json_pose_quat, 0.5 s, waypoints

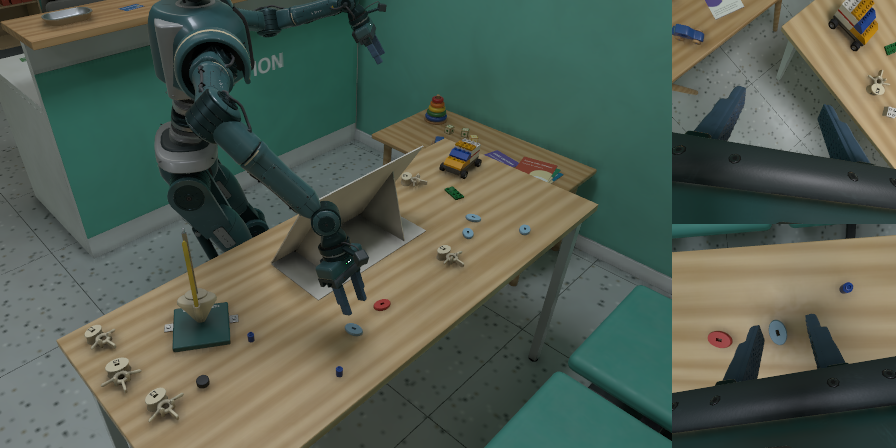R 281 -701 120, 23 -28 -93, -76 -65 0, 46. L 618 260 305, 49 -20 -85, -37 -93 1, 78. Base. Camera 37 -1580 1006, 18 78 -59, 97 -23 0
{"right": {"position": [0.281, -0.701, 0.120], "rotation": [0.080, 0.891, -0.413, 0.168], "gripper": 0.046}, "left": {"position": [0.618, 0.260, 0.305], "rotation": [0.055, 0.944, -0.179, 0.271], "gripper": 0.078}, "base": [0.000, 0.000, 0.000]}

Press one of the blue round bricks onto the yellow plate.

{"right": {"position": [0.217, -0.775, 0.059], "rotation": [0.104, 0.835, -0.515, 0.165]}}
